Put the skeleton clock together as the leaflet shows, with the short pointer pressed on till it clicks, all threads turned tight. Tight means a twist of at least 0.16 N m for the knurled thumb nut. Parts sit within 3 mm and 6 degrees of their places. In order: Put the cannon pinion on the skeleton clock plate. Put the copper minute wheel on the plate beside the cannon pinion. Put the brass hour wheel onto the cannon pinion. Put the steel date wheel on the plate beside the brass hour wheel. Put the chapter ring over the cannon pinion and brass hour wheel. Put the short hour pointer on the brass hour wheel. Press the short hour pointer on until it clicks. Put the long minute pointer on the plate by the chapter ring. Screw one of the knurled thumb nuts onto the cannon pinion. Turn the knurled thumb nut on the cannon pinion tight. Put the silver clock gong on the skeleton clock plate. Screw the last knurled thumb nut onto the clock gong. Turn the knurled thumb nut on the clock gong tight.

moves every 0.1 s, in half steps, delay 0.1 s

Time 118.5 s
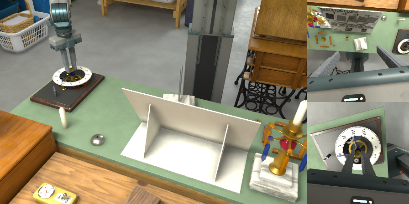C538 R411676536500600500576499565023e409545593 L531566465500600500401500517128e614518457

hold
hold
hold
hold
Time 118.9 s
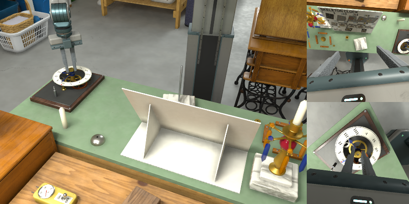C538 R411676536501600500591499541023e409545593 L531566465500600500401500517128e614517457

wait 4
R502494503501456502511
R502494503500410500500
R501494502500378500500
R503498501500372500500
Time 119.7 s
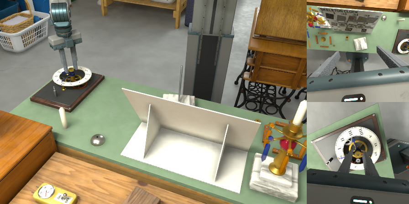C538 R411675536500600500572499569034e409545593 L531566465500600500401500517128e614517457

R503498501500370500500
R504498502500370500500
R504498502500370500500
R502498503500370500500
